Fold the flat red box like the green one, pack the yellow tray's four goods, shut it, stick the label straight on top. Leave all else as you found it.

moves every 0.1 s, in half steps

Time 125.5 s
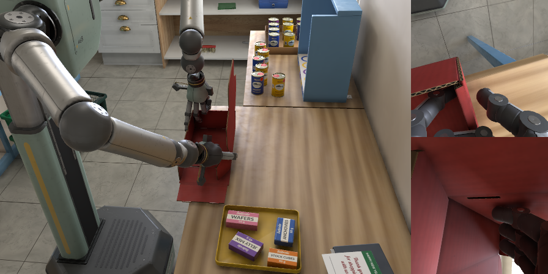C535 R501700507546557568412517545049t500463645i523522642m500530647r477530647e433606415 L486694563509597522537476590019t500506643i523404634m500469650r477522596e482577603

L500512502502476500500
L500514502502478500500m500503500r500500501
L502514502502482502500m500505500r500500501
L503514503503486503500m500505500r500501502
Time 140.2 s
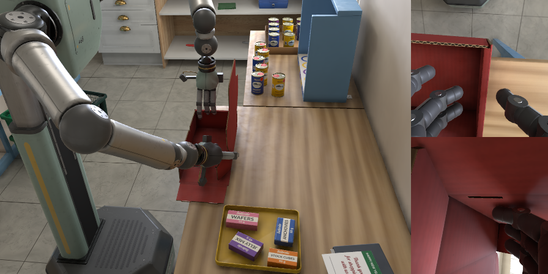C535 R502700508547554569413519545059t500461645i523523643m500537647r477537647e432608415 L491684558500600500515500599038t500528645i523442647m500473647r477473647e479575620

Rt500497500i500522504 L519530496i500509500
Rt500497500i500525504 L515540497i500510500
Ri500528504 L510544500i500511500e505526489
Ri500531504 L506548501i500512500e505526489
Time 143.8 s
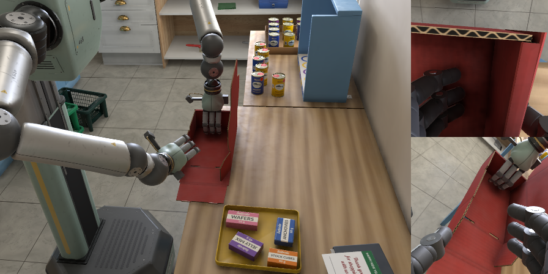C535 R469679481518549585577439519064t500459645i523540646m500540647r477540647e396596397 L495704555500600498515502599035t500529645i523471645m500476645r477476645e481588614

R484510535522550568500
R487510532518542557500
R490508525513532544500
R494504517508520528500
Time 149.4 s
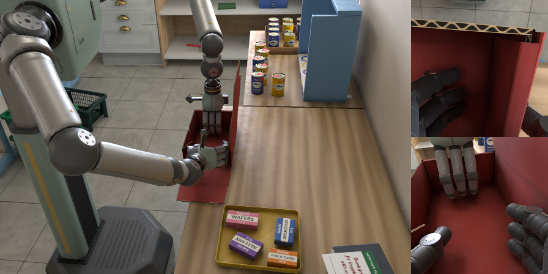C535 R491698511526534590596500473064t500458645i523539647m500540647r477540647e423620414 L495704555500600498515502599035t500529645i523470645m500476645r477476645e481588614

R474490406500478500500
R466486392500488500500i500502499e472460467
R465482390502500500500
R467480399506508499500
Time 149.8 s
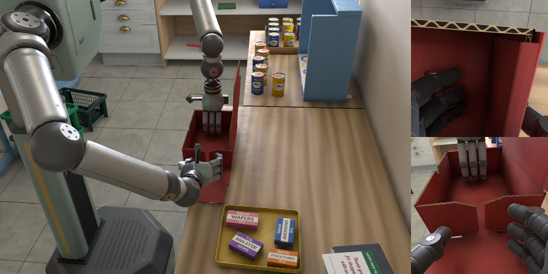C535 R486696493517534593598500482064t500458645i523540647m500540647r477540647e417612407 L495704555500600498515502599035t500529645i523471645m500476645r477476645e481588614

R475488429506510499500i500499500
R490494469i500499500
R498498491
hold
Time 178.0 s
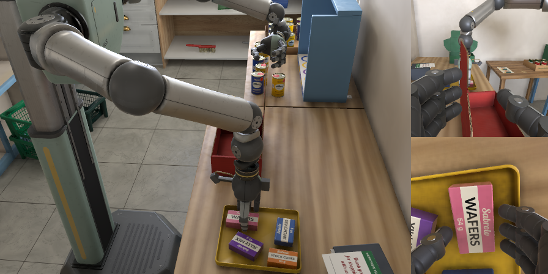C535 R515701441500600500521500598050t500461645i523528647m500529647r477529647e461585413 L541643563466500406406500534039t500529645i523472646m500472647r477472647e488601633

R498512500t500512500i500495500m500494500r500494500
Rt500512500i500497500r500496500
R498498502t500502499i500497499m500497499r500497499
Rt500504498i500495498m500494498r500495498
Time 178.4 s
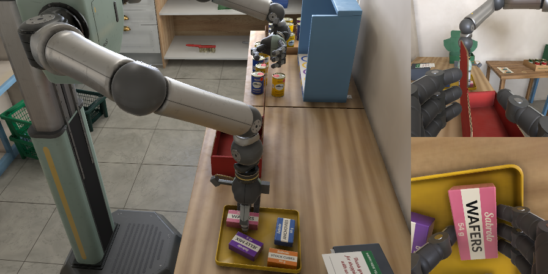C535 R515703441500600500521500598041t500467646i523526647m500526647r477526647e461585413 L541643563466500406406500534039t500529645i523472646m500472647r477472647e488601633

Rt500508497i500493498m500492498r500493498
Rt500510497m500494498
Rt500512498i500494499m500494499r500494499
Rt500511498
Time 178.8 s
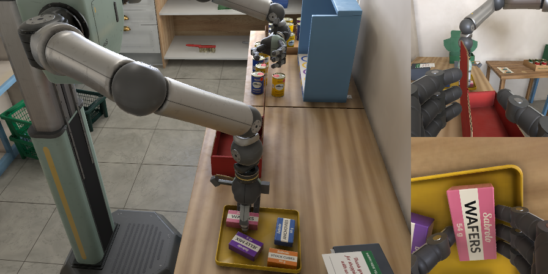C535 R515703441500600500521500598040t500467645i523524646m500524646r477524646e462585413 L541643563466500406406500534039t500529645i523472646m500472647r477472647e488601633

hold
R498494500
R498474500
R498452500
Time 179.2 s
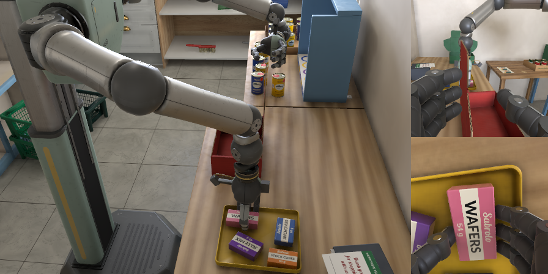C535 R515702441500600500520500598039t500467645i523524646m500524647r477524647e461584413 L541643563466500406406500534039t500529645i523472646m500472647r477472647e488601633

R498436502
R495432503
R493436515
R489440532
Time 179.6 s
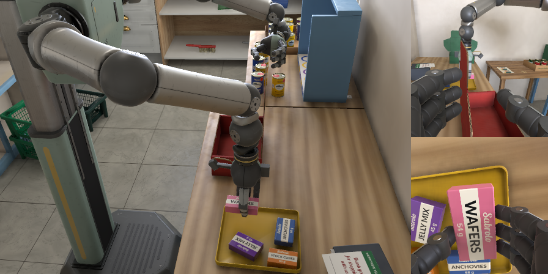C535 R514688442501600500521500598039t500467645i523524646m500524647r477524647e458577410 L541643563466500406406500534039t500529645i523472646m500472647r477472647e488601633

R479446569500498502500e511470515
R473450603500496500500e528468533
R477460622500496500500
R487470632502496500500
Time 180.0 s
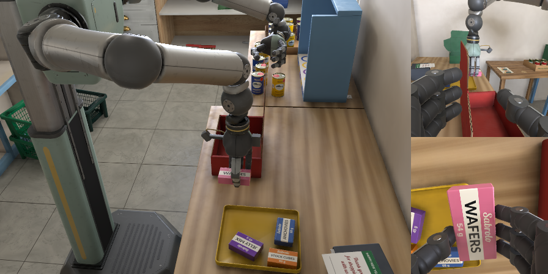C535 R511678458501600500519500598039t500467645i523524646m500524647r477524647e462571415 L541642563466500406406500534039t500529645i523472646m500472647r477472647e488601633

R499488635502496502500
R513496638502496500500e568506593
R519502646504496499500e565508604
R520502650506498499500e557510611
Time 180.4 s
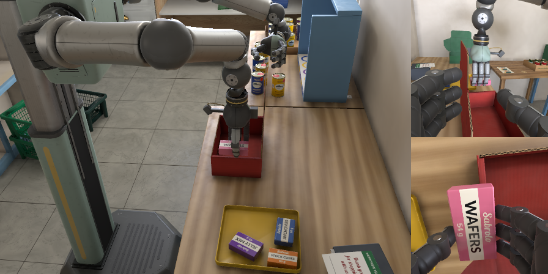C535 R512676491500600501516499599039t500467645i523524646m500524647r477524647e475572434 L541643564466500406406500534039t500529645i523472646m500472647r477472647e488601633

R520502652508498500500
R518502639506498499500
R515502618507498497500
R511502597
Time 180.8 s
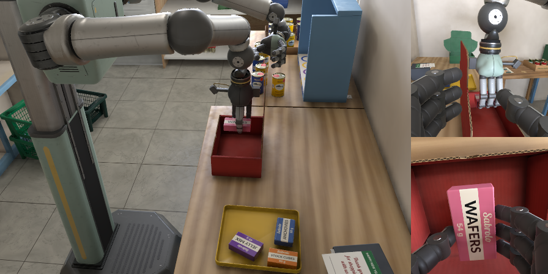C535 R517677522500600505514495599039t500467645i523524646m500524647r477524647e484576457 L541643564466500406406500534039t500529645i523472646m500472647r477472647e488602633

R507500551
hold
hold
hold
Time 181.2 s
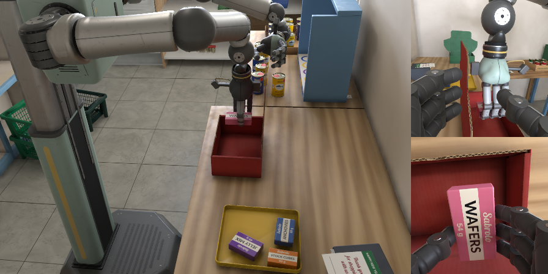C535 R518678529501600506514494599039t500467645i523524646m500524647r477524647e485577463 L541643564466500406406500534039t500529645i523472646m500472647r477472647e488602633

hold
hold
hold
R498496498
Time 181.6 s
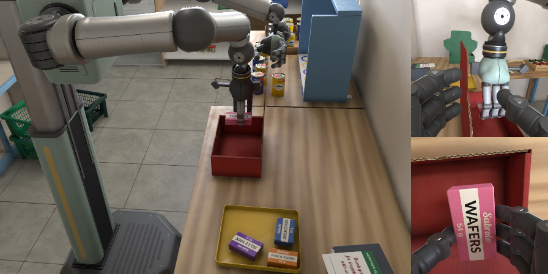C535 R518678528501600506514493599039t500467645i523524646m500524647r477524647e485577463 L541643564466500406406500534039t500529645i523472646m500472647r477472647e488602633

hold
hold
hold
R498528498
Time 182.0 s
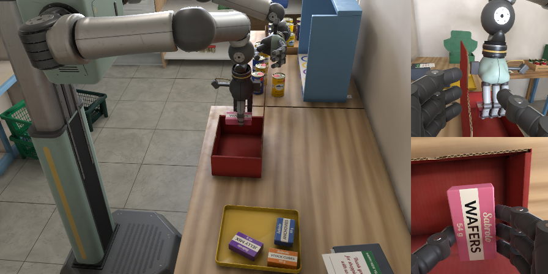C535 R518678528501600507514493599039t500467645i523524646m500524647r477524647e485577463 L541643564466500406406500534039t500529645i523472646m500472647r477472647e488602633

R498560498e506534511
R497578497e505548515
R498582498e504552519
R497572497e499546514
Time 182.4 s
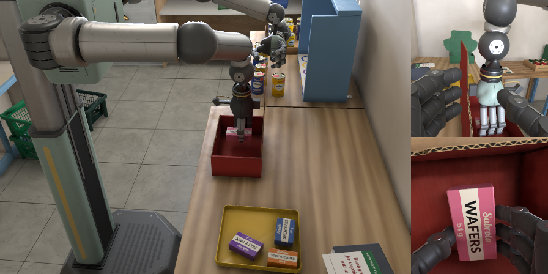C535 R518695528501600506514494599039t500467645i523524646m500524647r477524647e486586465 L541643564466500406406500534039t500529645i523472646m500472647r477472647e488602633

R496550499
R497538497
R498526498
R498512500
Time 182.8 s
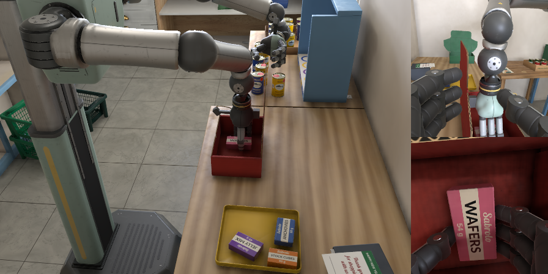C535 R518703528501600506514493599039t500467645i523524646m500524647r477524647e486592467 L541643564466500406406500534039t500529645i523472646m500472647r477472647e488601633

hold
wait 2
Rt500505499i500497499m500497499r500497499
R497490497t500501500i500499500m500499500r500499500
R497466495t500499500i500501500m500501500r500501500
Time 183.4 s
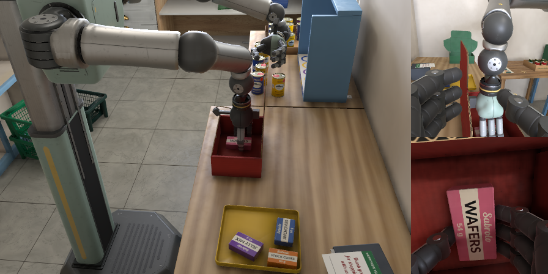C535 R518703528501600506514493599040t500466645i523524646m500524647r477524647e486592467 L541643564466500406406500534039t500529645i523472646m500472647r477472647e488601633

R497440495i500501500m500501500r500501500
R497418493t500499500i500501500m500501500r500501500
R496408491i500501500m500501500r500502500e498444483
R496418489t500496500i500505500m500505500r500505500e496444481
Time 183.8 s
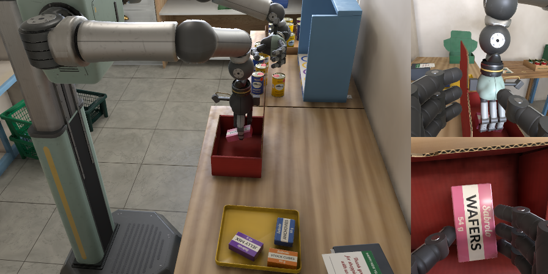C535 R518687527502600507514493599044t500464645i523525647m500526647r477526647e486582463 L541643564466500406406500534039t500529645i523472646m500472647r477472647e488602633

R494440480t500492500i500512500m500512500r500512500
R490460444500504502500t500489500i500515500m500515500r500514500
R484472404498508502500t500488500i500515500m500515500r500514500
R476478358496514501500t500488500i500513500m500513500r500513500e466476394
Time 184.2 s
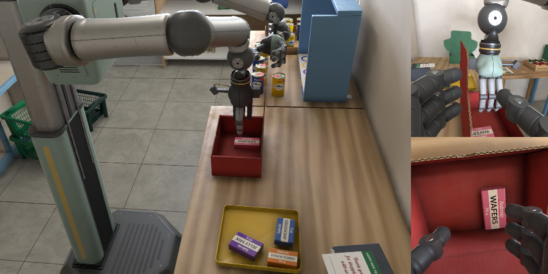C535 R517678519501600506516494598063t500457645i523537647m500537647r477537647e483575451 L541643564466500406406500534039t500529645i523472646m500472647r477472647e488602633

R472480328493516503500t500488500i500512500m500512500r500512500
R470484313493518503500t500489500i500511500m500511500r500511500
R469490315493520503500m500507499e423490376
R472492330496520501500t500497499r500504499e420490396
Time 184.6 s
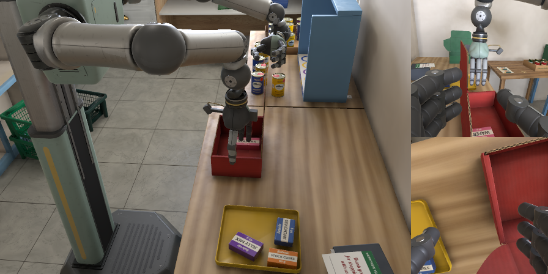C535 R511674482501600502528498596090t500444645i523551647m500552647r477551647e469571423 L541643563466500406406500534039t500529645i523472646m500472647r477472647e488601633

R476494349498518502500t500500499
R485500372498518502500t500502500
R495504382498518500500
R502506390498518500500
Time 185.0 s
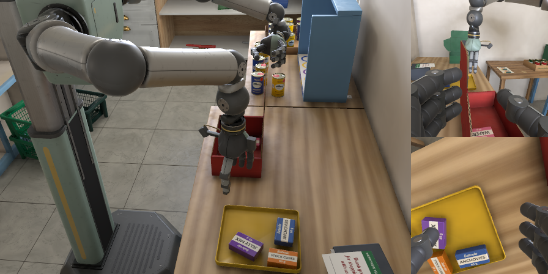C535 R508674448500600501543499590093t500444645i523554647m500554646r477554646e453572407 L541642563466500406406500534039t500529645i523472646m500472647r477472647e488602633

R507508393500518500500e467502474
R511508404500518500500e481502485
R510508416498516500500
R506508434498512500500
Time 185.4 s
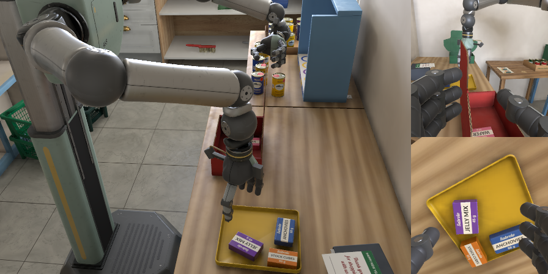C535 R510676427500600501554500584092t500444645i523554647m500554646r477554646e446573402 L541643563466500406406500534039t500529645i523472646m500472647r477472647e488601633

R506504454498508500500
R503500476
R499498494500502500500
hold
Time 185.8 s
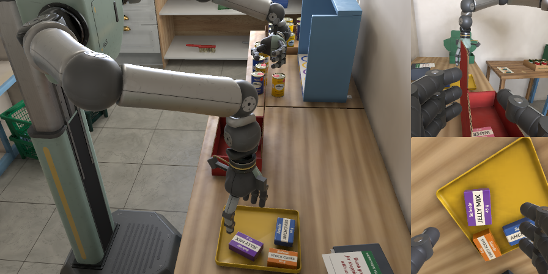C535 R511677420500600500558500582092t500444645i523554647m500554646r477554646e445574401 L541643563466500406406500534039t500529645i523472646m500472647r477472647e488601633

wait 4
R500498502
hold
R498498502
hold
hold
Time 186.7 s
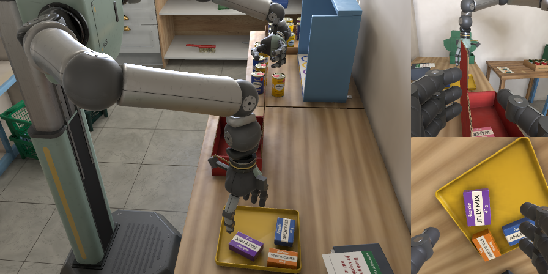C535 R511677421500600500558500582092t500444645i523554647m500554646r477554646e446574401 L541643563466500406406500534039t500529645i523472646m500472647r477472647e488601633

R503522497t500504500i500498500m500496500r500496500
R506548493t500507500i500494500m500492500r500492500
R506564493500498500500t500510500i500491500m500489501r500489501
R508566493t500510500i500489500m500489501r500489501
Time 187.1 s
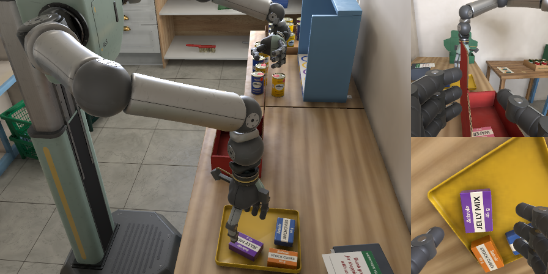C535 R512687419500600500557500582077t500451645i523547647m500545647r477546647e448578403 L541643563466500406406500534039t500529645i523472646m500472647r477472647e488601633

R503564495t500508500i500489500m500489500r500488500
R500558498t500506500i500489500m500489500r500489500e523524515
R498550502t500506500i500489500m500488500r500489500e521520515
R498544502t500507500i500488500m500488500r500489500e518526512
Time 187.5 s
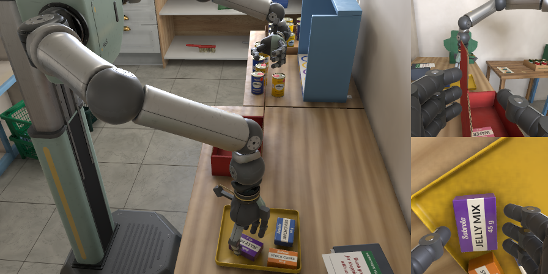C535 R513700419500600500557500582057t500458645i523534647m500532647r477533647e452584405 L541643563466500406406500534039t500529645i523472646m500472647r477472647e488601633

R496530501t500509500i500488500m500494500r500493500
R498512500t500510500i500494500m500495500r500494500
R498502500i500495500m500496500r500495500
Rt500503499i500498499m500497499r500497499
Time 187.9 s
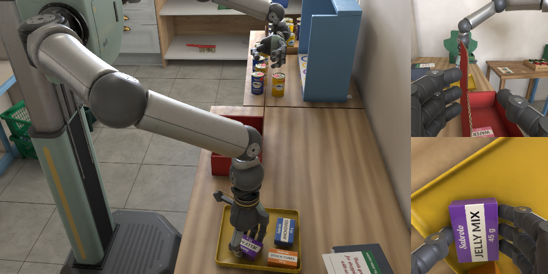C535 R513703419500600500557500582047t500464646i523527647m500528647r477527647e453587406 L541643563466500406406500534039t500529645i523472646m500472647r477472647e488601633

Rt500507498i500495498m500495498r500495498
Rt500510498i500494498m500493498r500494498
Rt500511498m500494499
Rt500512498i500494499m500494499r500494499
hold
Rt500511498
hold
R498494502
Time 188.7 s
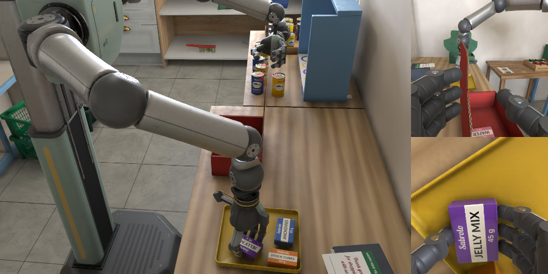C535 R513703419500600500557500582045t500464645i523526647m500526647r477527647e453587406 L541643563466500406406500534039t500529645i523472646m500472647r477472647e488601633

R498474502
R498452500
R498436500
R497432505
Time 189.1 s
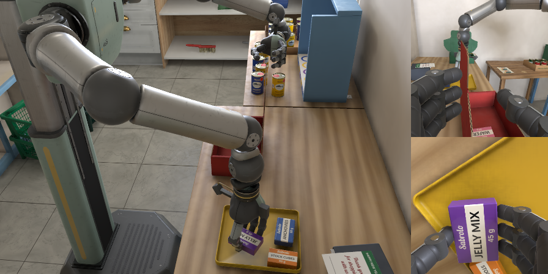C535 R513694419500600500557500582045t500464645i523526647m500526647r477527647e450583404 L541643563466500406406500534039t500529645i523472646m500472647r477472647e488601633

R493436523500496500500
R491440551500490500500e503470505
R484446601500484502500e519468516
R476450644498478502500e536470531
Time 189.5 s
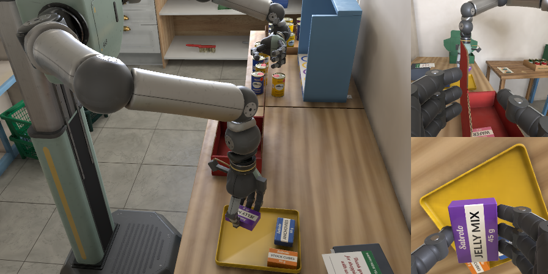C535 R512683426500600500553499585045t500464645i523526647m500526647r477527647e450576404 L541643563466500406406500534039t500529645i523472646m500472647r477472647e488601633

R478460663498474500500e553474547
R485470669500474500500e570482565
R496486655500476502500e577494576
R505498644500480502500e580500591
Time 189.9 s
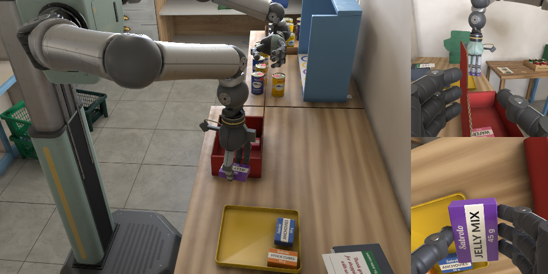C535 R508676465500600499534501594045t500464645i523526647m500526647r477527647e463572416 L541642564466500406406500534039t500529645i523472646m500472647r477472647e488601633

R511502636498482502500e576502601
R511502638498482502500e573502614
R510502629496482501500
R510502621496484501500
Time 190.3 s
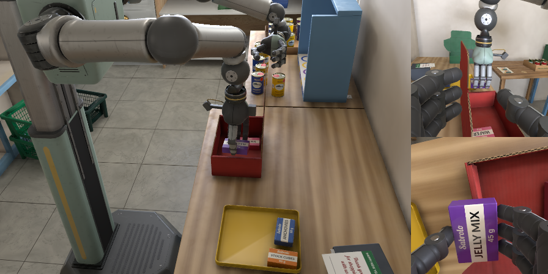C535 R511677494499600496521504598045t500464645i523526647m500526647r477527647e478572439 L541643564466500406406500534039t500529645i523472646m500472647r477472647e488601633

R508502602496488501500
R506502577496490499500
R501500541
R500498510
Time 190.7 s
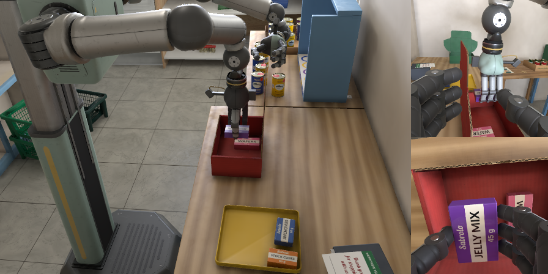C535 R513677511499600492514508599045t500464645i523526647m500526647r477527647e484574456 L541643564466500406406500534039t500529645i523472646m500472647r477472647e488601633

hold
hold
hold
hold
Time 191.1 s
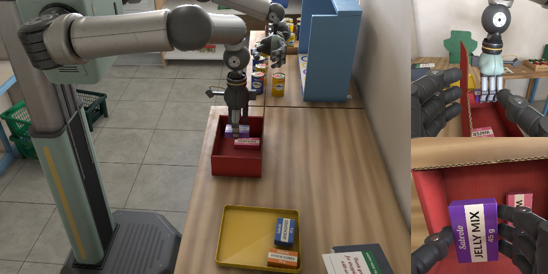C535 R513677511499600493514507599045t500464645i523526647m500526647r477527647e484574456 L541643563466500406406500534039t500529645i523472646m500472647r477472647e488601633

hold
R497498497
hold
hold
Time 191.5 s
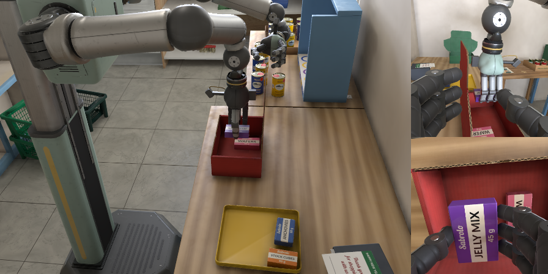C535 R513677511499600493514507599045t500464645i523526647m500526647r477527647e484574456 L541643564466500406406500534039t500529645i523472646m500472647r477472647e488601633

hold
R497530497
R497562497
R497580495e507550516
